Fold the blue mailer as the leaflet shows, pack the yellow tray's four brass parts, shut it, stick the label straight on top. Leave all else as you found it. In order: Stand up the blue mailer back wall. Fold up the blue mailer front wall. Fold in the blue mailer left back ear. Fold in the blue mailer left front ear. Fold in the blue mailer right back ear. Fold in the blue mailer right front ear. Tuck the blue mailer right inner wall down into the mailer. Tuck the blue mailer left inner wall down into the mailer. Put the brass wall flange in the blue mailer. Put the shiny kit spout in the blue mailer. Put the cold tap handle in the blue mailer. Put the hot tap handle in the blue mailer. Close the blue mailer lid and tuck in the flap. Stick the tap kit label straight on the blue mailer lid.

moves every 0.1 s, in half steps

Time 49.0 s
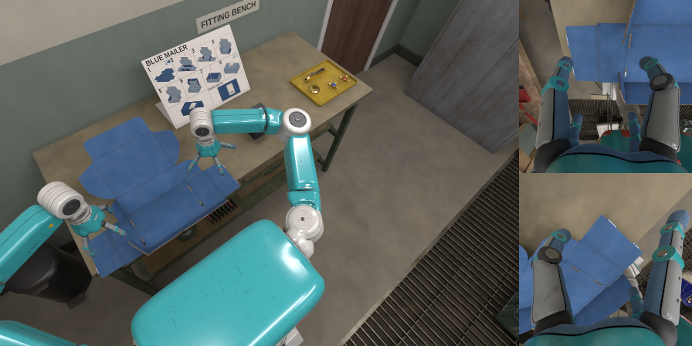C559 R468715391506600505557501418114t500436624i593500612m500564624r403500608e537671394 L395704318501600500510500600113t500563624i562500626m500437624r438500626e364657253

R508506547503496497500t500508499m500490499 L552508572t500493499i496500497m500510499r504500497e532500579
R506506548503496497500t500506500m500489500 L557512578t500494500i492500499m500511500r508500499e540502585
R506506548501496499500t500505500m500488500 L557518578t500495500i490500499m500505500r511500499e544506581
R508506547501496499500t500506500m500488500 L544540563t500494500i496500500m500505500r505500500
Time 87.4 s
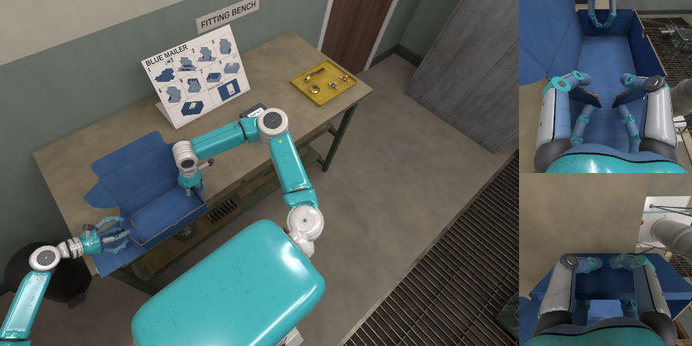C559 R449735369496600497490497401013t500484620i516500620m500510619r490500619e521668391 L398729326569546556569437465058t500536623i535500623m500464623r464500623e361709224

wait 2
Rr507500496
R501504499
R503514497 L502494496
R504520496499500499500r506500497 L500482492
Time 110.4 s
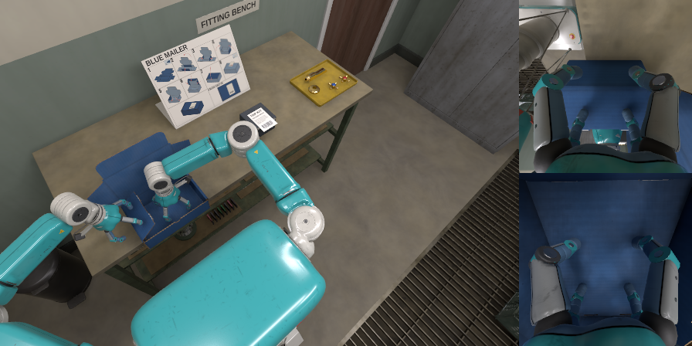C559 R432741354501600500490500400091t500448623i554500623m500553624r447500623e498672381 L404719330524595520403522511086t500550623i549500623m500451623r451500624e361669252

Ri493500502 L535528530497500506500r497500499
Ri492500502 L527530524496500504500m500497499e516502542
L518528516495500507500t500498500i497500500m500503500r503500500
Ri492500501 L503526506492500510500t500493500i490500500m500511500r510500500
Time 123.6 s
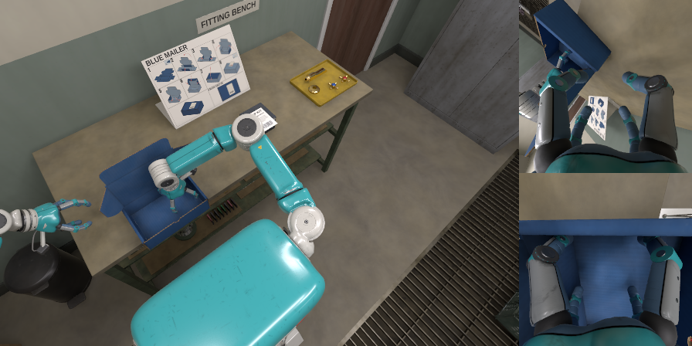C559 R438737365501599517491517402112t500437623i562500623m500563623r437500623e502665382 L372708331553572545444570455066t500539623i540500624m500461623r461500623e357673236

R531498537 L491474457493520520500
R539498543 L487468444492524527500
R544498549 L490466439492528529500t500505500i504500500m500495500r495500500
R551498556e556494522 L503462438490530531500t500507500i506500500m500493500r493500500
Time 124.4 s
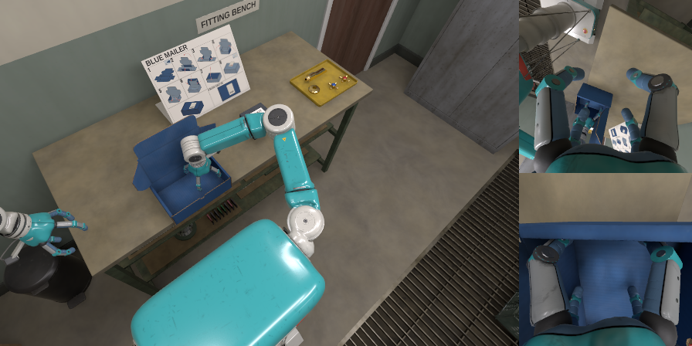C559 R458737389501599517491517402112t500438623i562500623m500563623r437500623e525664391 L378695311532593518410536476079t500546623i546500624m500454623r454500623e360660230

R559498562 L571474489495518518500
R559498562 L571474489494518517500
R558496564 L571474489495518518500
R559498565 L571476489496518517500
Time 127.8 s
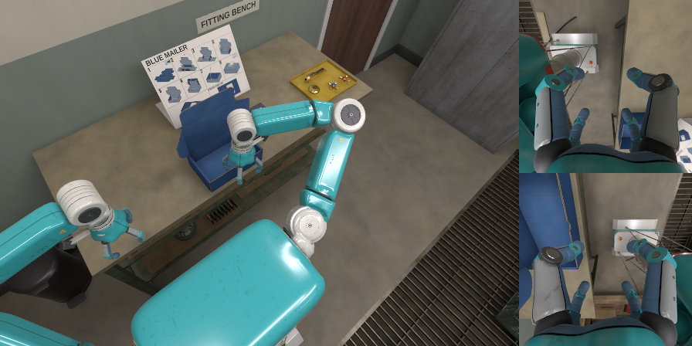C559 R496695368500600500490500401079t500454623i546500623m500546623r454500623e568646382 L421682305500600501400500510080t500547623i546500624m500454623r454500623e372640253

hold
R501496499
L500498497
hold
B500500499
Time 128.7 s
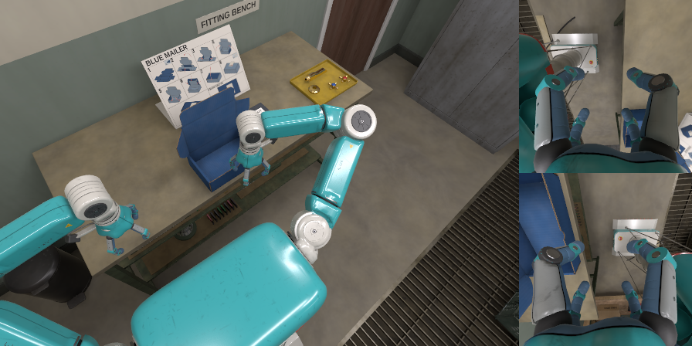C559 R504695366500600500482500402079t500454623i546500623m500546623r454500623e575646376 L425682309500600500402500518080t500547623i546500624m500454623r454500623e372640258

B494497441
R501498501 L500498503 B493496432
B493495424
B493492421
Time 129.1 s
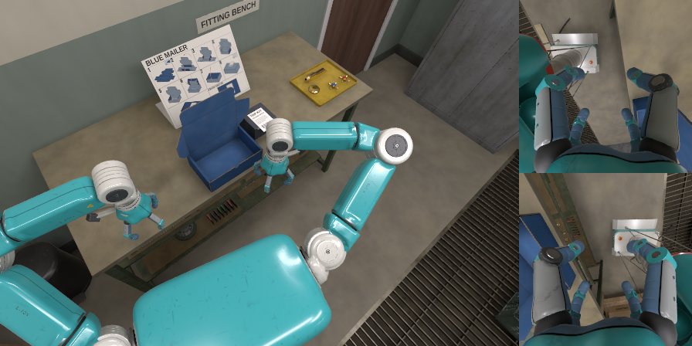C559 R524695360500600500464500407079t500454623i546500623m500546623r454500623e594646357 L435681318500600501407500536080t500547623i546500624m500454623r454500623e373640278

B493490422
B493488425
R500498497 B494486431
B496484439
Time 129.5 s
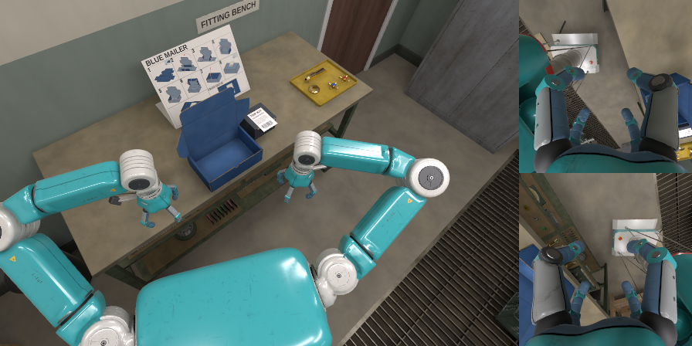C559 R541695350500600500448500415079t500454623i546500623m500546623r454500623e610646334 L445681325500600501414500552080t500547623i546500624m500454623r454500623e378640297

B499482450
B501481466
R500498503 B502480486
hold
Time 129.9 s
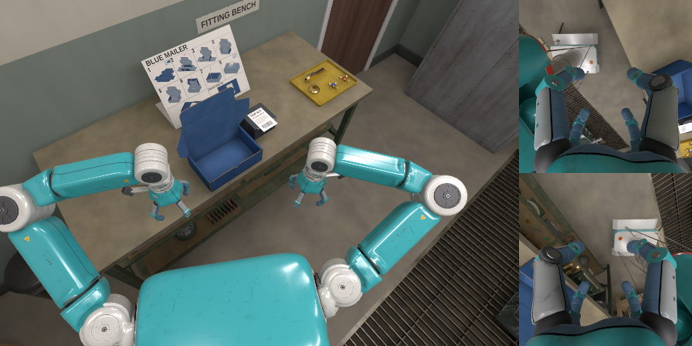C559 R547695347500600500441500419079t500454623i546500623m500546623r454500623e616646322 L450682329500600500419500558080t500547623i546500624m500454623r454500623e382640307

R499496496 L499496493 B503479497
L500496494 B502478497
B502478497
B501478494
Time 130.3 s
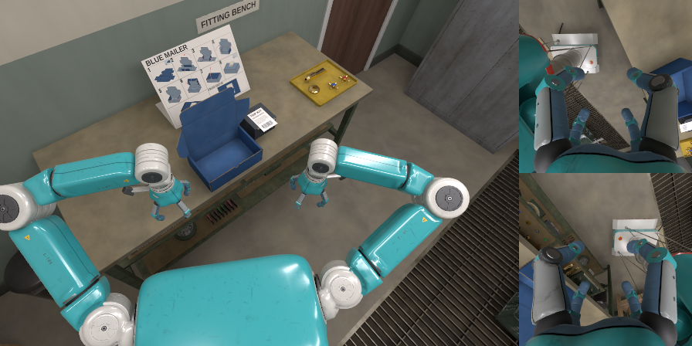C559 R548695346500600500441500420079t500454623i546500623m500546623r454500623e616646321 L451681329500600500420500559080t500547623i546500624m500454623r454500623e382640308

B501478492
B501478488
B501478487
B501477486
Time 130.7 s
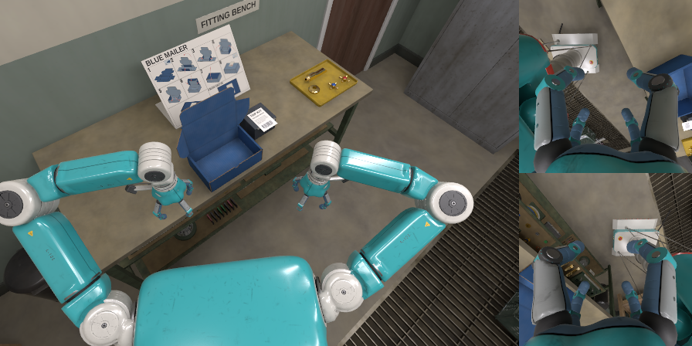C559 R550695344500600500439500421079t500454623i546500623m500546623r454500623e618646318 L452682330500600500421500561080t500547623i546500624m500454623r454500623e383640310

B501477484
B501476483
B501476482
B500475482
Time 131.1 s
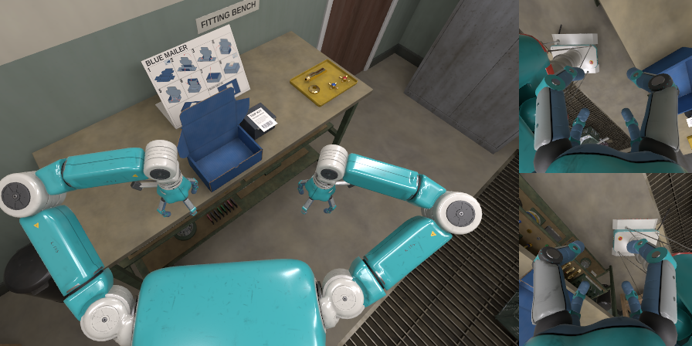C559 R553695341500600500435500424079t500454623i546500623m500546623r454500623e620646312 L455681331500600500424500565080t500547623i546500624m500454623r454500623e385640315

B500474483
B500474478
B500473479
B500472480
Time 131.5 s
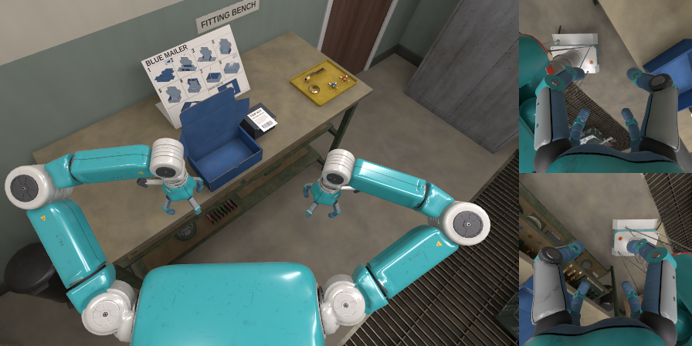C559 R557695337500600500431500428079t500454623i546500623m500546623r454500623e622646305 L459682333500600500427500569080t500547623i546500624m500454623r454500623e388640319

B500472478
B500471480
L501498499 B499470480
B499469480
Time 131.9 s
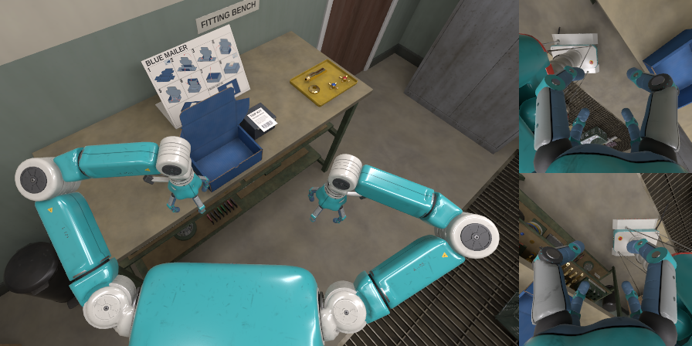C559 R560695334500600500428500431079t500454623i546500623m500546623r454500623e624646298 L462682334500600500431500572080t500547623i546500624m500454623r454500623e391640324

B499469477
B500468479
B500467482
B500467486
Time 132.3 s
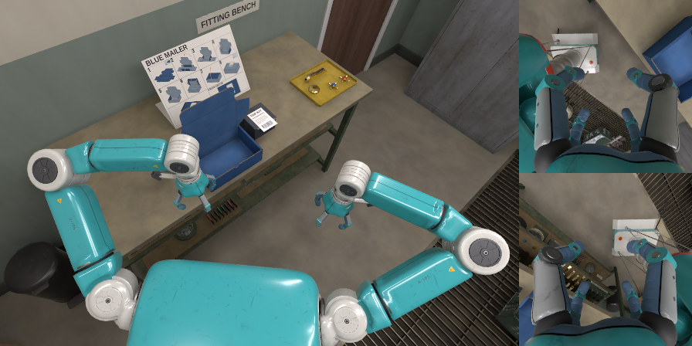C559 R564695330500600500424500435079t500454623i546500623m500546623r454500623e625646290 L466682336500600500435500576080t500547623i546500624m500454623r454500623e395640331

B499466487
B499466486
B499465484
B499465486
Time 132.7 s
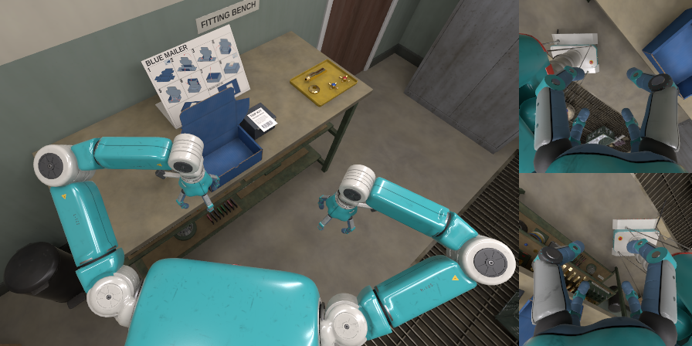C559 R567695327500600500422500438079t500454623i546500623m500546623r454500623e626646285 L469682336500600500438500578080t500547623i546500624m500454623r454500623e397640334

R500498500 B500464489
B500464489
B500463497
B499462500
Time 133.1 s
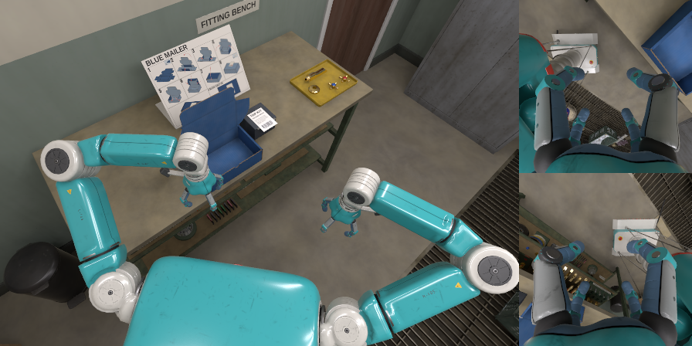C559 R569695325500600500420500440079t500454623i546500623m500546623r454500623e627646281 L471682337500600500440500580080t500547623i546500624m500454623r454500623e399640337

B499462499
hold
hold
hold
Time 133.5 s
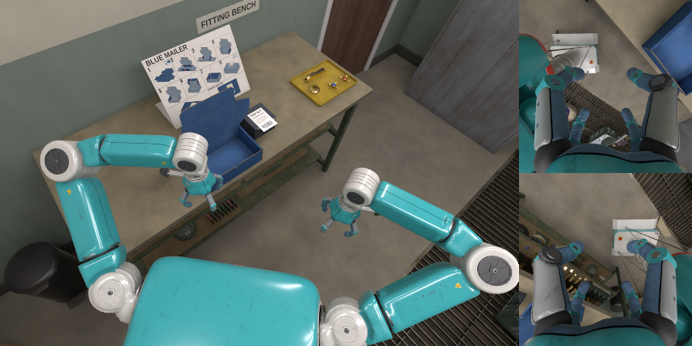C559 R568695325500600500420500440079t500454623i546500623m500546623r454500623e627646281 L471682337500600500440500580080t500547623i546500624m500454623r454500623e399640336

hold
hold
B500500500
hold
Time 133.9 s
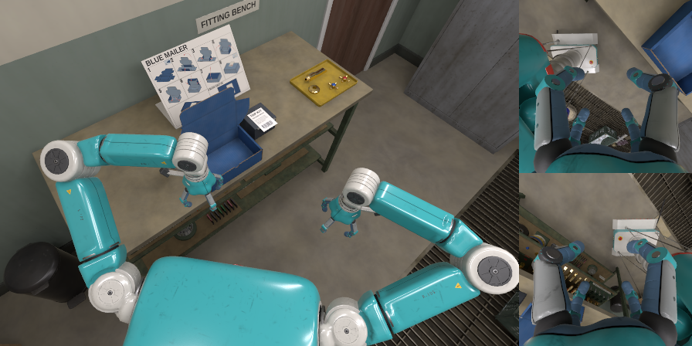C559 R568695325500600500420500440079t500454623i546500623m500546623r454500623e627646281 L471682337500600500440500580080t500547623i546500624m500454623r454500623e399640337

hold
hold
hold
hold
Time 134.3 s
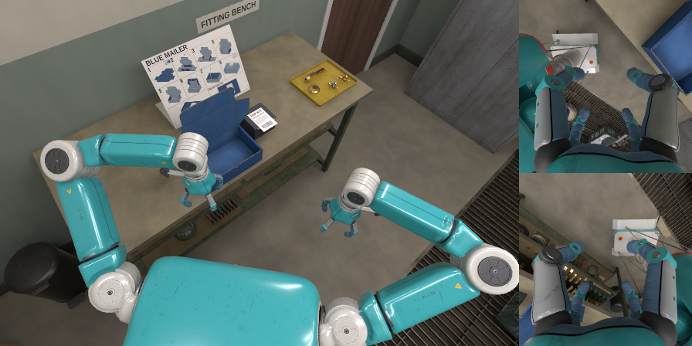C559 R568695325500600500420500440079t500454623i546500623m500546623r454500623e627646281 L471682337500600500440500580080t500547623i546500624m500454623r454500623e399640337

hold
hold
hold
hold
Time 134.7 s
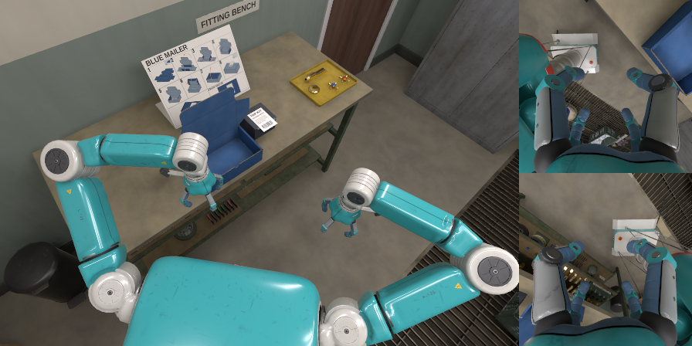C559 R568695325500600500420500440079t500454623i546500623m500546623r454500623e627646281 L471682337500600500440500580080t500547623i546500624m500454623r454500623e399640337

hold
hold
hold
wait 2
B500500499
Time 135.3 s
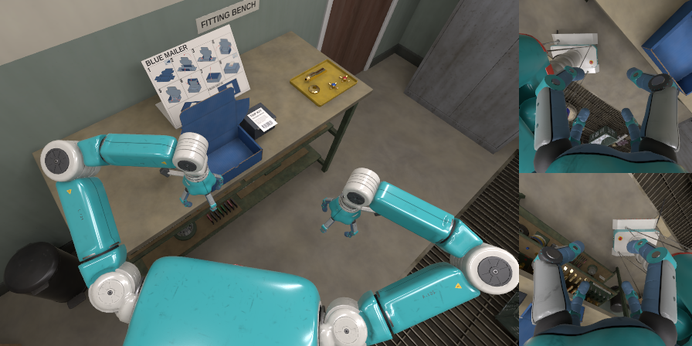C559 R568695325500600500420500440079t500454623i546500623m500546623r454500623e627646281 L471682337500600500440500580080t500547623i546500624m500454623r454500623e399640337

B502500493
B505500482
B508499470
R501498499 B511498460
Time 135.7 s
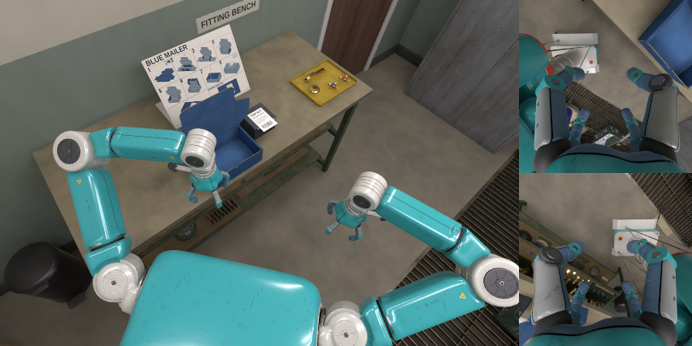C559 R573695321500600500416500446079t500454623i546500623m500546623r454500623e628646276 L477681340500600501446500584080t500547623i546500624m500454623r454500623e404640344

R501498499 B514497452
B516496446
L503498500 B518494443
B519492442
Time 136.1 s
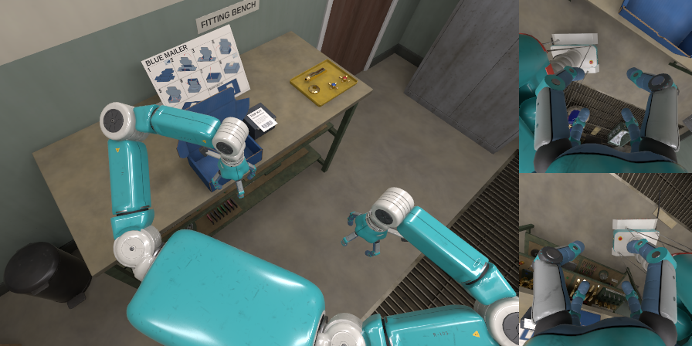C559 R586695311500600500406500465079t500454623i546500623m500546623r454500623e630646256 L495681350500600500465500594080t500547623i546500624m500454623r454500623e423640366

B519490443
B519488443
B519485445
R501498499 B519483448
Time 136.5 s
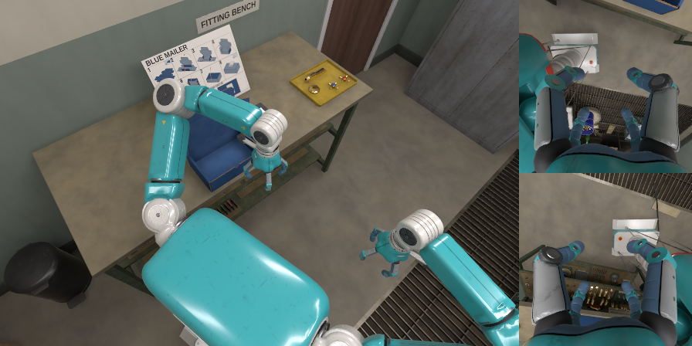C559 R597695298500600500401500487079t500454623i546500623m500546623r454500623e628646234 L518681356500600500487500599080t500547623i546500624m500454623r454500623e452640389

B517481452
R500498500 B514479459
B512477469
B509475479
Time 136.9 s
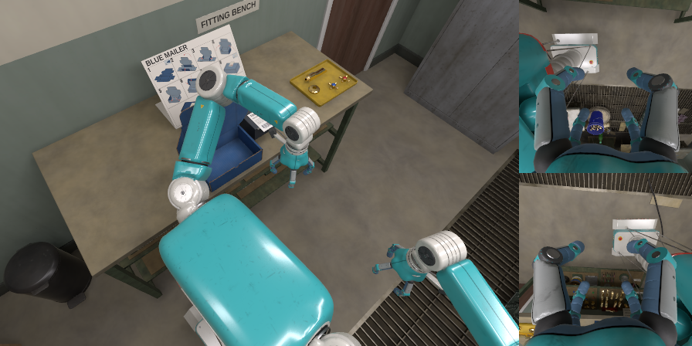C559 R604695287500600500400500504079t500454623i546500623m500546623r454500623e622646218 L536681358500600500504500600080t500547623i546500624m500454623r454500623e478640403

B505474489
B502472501
R496496498
B503472507
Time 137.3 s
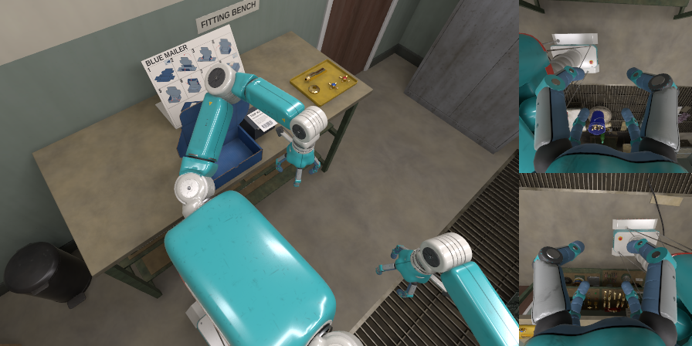C559 R606695287500600500400500506079t500454623i546500623m500546623r454500623e622646216 L539681359501600500505500600080t500547623i546500624m500454623r454500623e484640405

B513472500
B526473509
L505502506 B537474518
R501498507 B546475520
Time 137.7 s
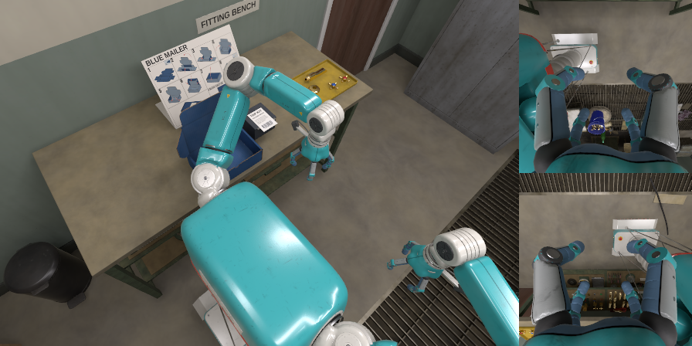C559 R614695290500600500400500509079t500454623i546500623m500546623r454500623e628646219 L550682365501600500509500600080t500547623i546500624m500454623r454500623e497640413

B554476521
B560477522
B564478522
B565479522
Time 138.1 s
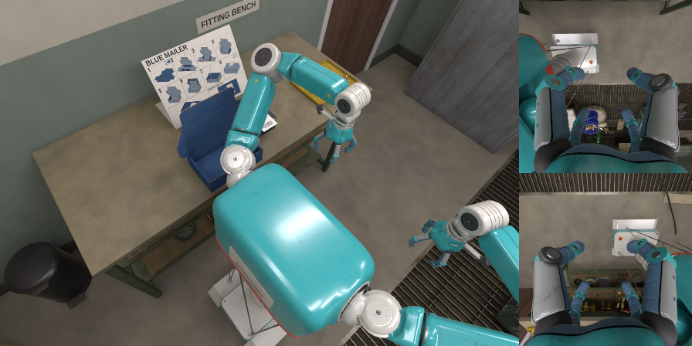C559 R637695309500600500400500510079t500454623i546500623m500546623r454500623e648646235 L572682384500600500509500600080t500547623i546500624m500454623r454500623e516640429

B564480523
B561481523
B555482523
R497498500 B548483523
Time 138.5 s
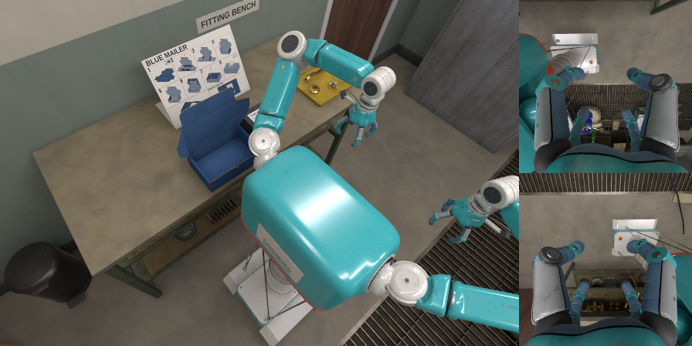C559 R656695325500600500400500510079t500454623i546500623m500546623r454500623e668646252 L592682400500600500510500600080t500547623i546500624m500454623r454500623e536640446

B538484523
B527484523
B516484524
hold
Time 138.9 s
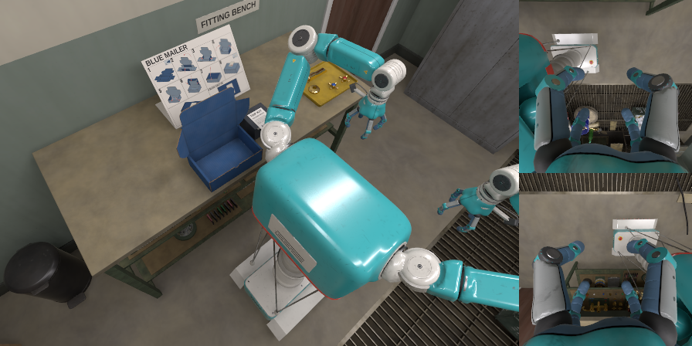C559 R664695333500600500400500508079t500454623i546500623m500546623r454500623e678646261 L599682407500600500508500600080t500547623i546500624m500454623r454500623e545640454

L496496498
hold
hold
hold
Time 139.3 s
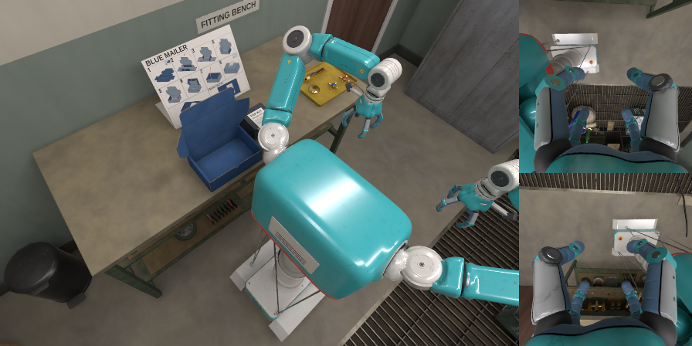C559 R664695335500600500400500505079t500454623i546500623m500546623r454500623e681646265 L597682407500600500505500600080t500547623i546500624m500454623r454500623e541640453

hold
hold
hold
hold
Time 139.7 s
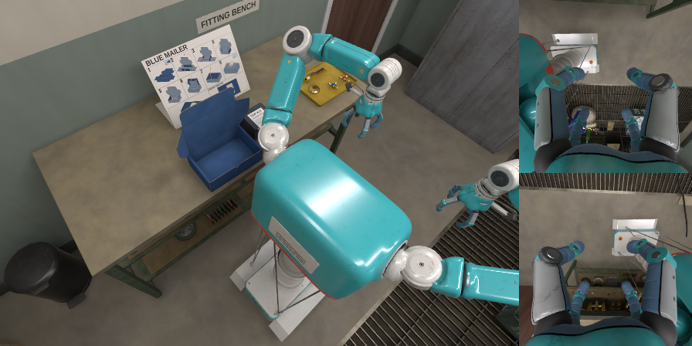C559 R664695336500600500400500505079t500454623i546500623m500546623r454500623e681646265 L596682407500600500505500600080t500547623i546500624m500454623r454500623e541640453

hold
B500500501
B500500505
B500500511
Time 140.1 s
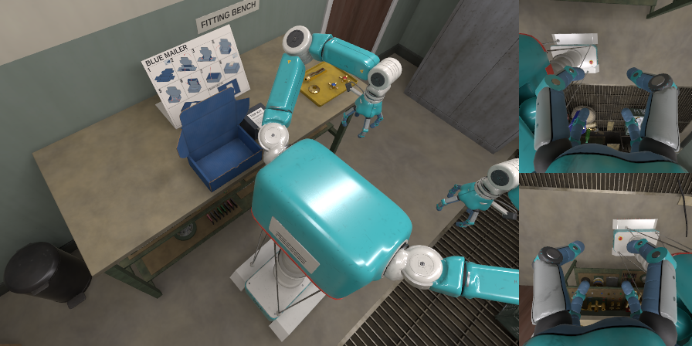C559 R664695336500600500400500505079t500454623i546500623m500546623r454500623e681646265 L596682408500600500505500600080t500547623i546500624m500454623r454500623e541640453

B501500519
B502501526
B502502532
R500498503 L499498501 B502503538
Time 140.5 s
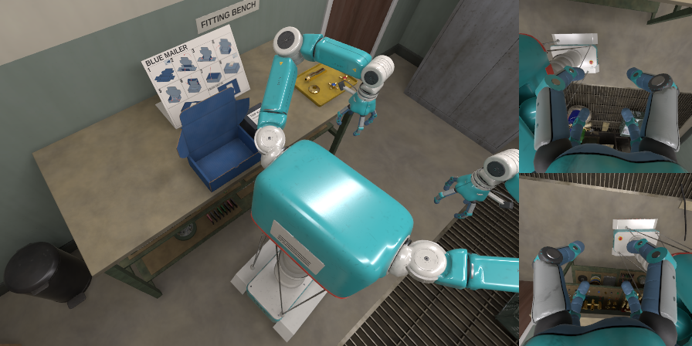C559 R664695344500600500400500497079t500454623i546500623m500546623r454500623e686646274 L591681410500600500497500600080t500547623i546500624m500454623r454500623e534640451

B503504542
B504505547
B504506552
B504508557
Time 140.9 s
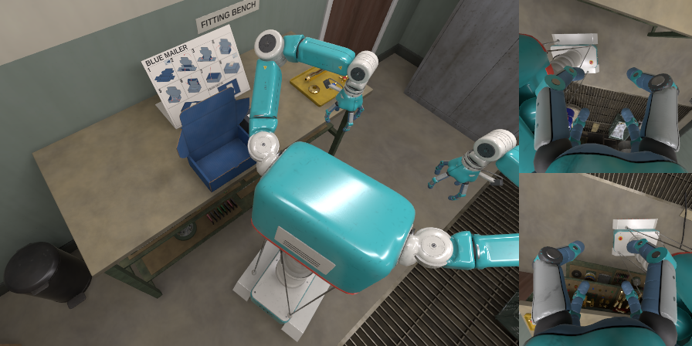C559 R663695358500600500401500484079t500454623i546500623m500546623r454500623e695646293 L582681414500600500484500599080t500547623i546500624m500454623r454500623e518640447

B504510560
L499498501 B505512561
R500498500 B505514564
B506516567
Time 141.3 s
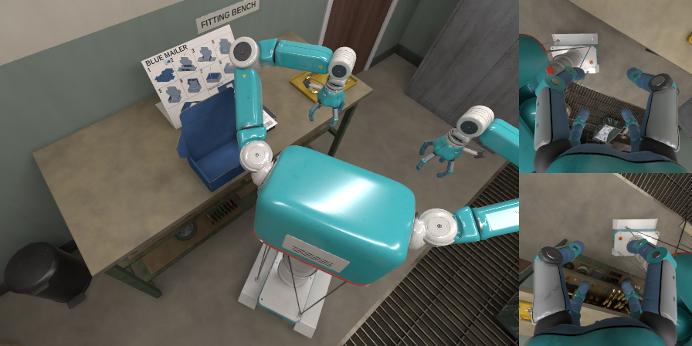C559 R657695381500600500407500463079t500454623i546500623m500546623r454500623e702646321 L566682417500600500463500593080t500547623i546500624m500454623r454500623e499640437

B507518572
R499498501 B509520574
B509522572
L500498500 B509524569
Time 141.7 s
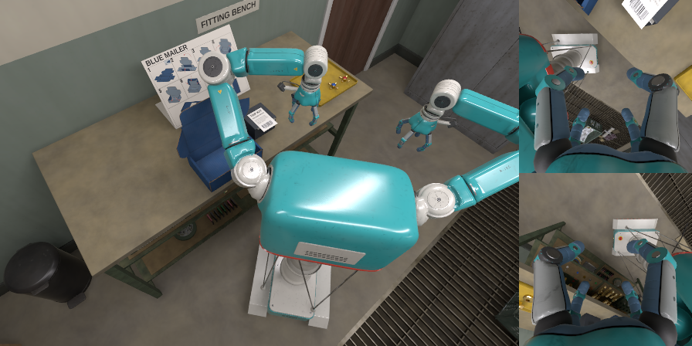C559 R644695407500600500420500440079t500454623i546500623m500546623r454500623e703646359 L546681417500600500439500580080t500547623i546500624m500454623r454500623e477640419

B509527564
B509529563
B509532564
R499498499 B508534565
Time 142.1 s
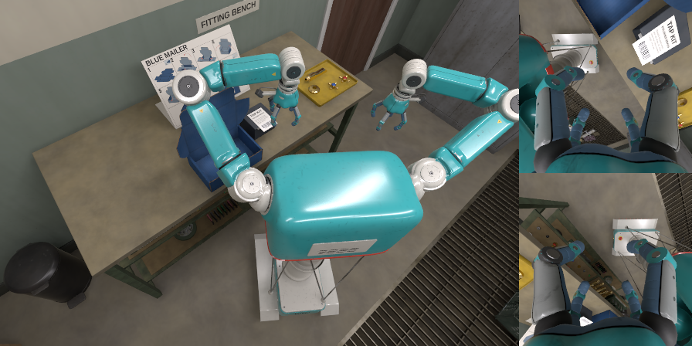C559 R629695426500600500435500424079t500454623i546500623m500546623r454500623e695646397 L531681415500600500424500565080t500547623i546500624m500454623r454500623e461640399

B508537564
B507539561
B507542559
R500498500 B506544557
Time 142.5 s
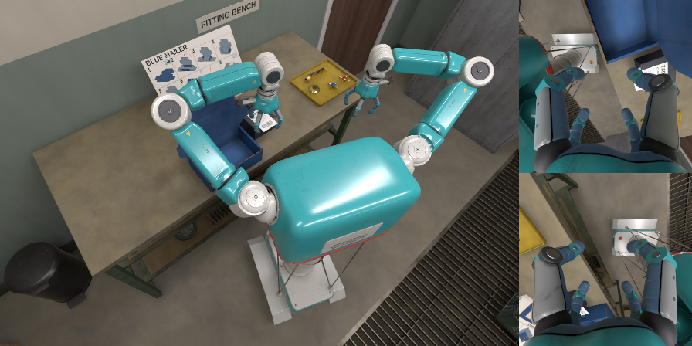C559 R607695443500600500456500410079t500454623i546500623m500546623r454500623e678646431 L514681409500600501410500544080t500547623i546500624m500454623r454500623e451640376

B506547555
L499498499 B505549551
B504551548
B503554544
